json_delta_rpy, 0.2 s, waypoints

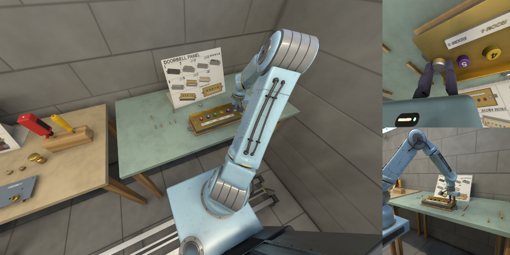R 443 -301 61, 2 -1 -100, 20 98 -1, 25. Base. Camera 10 157 615, 57 -23 -79, -38 -93 0

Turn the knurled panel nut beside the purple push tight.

{"arm": {"position": {"x": 5.2, "y": -3.2, "z": 1.0}, "rotation": {"roll": 0.5, "pitch": -0.1, "yaw": -26.5}, "grip": 0.01}, "base": {"forward": 0.0, "left": -0.2, "turn_left": 0.0}}
